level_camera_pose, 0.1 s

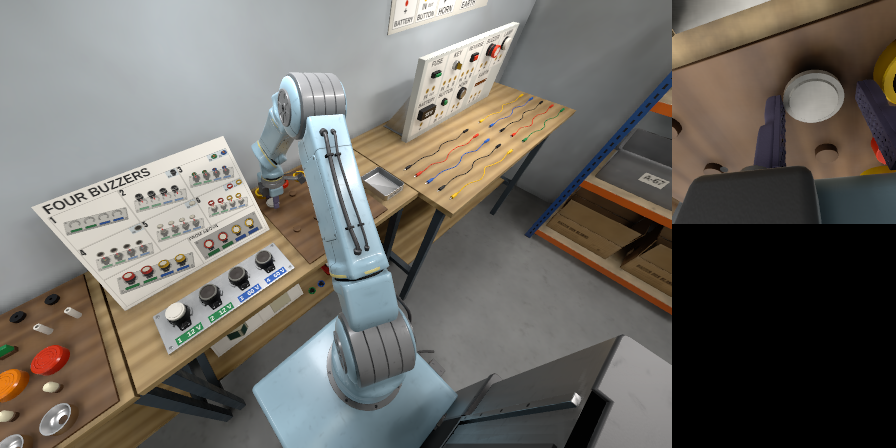R -200 636 612, -8 99 -7, -58 1 82, 51. Base. Camera 1467, 0 77 64, 100 0 0
R450659403492599493442501582051 B500500500

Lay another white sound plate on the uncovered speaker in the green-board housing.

R450659403492599493442501582037
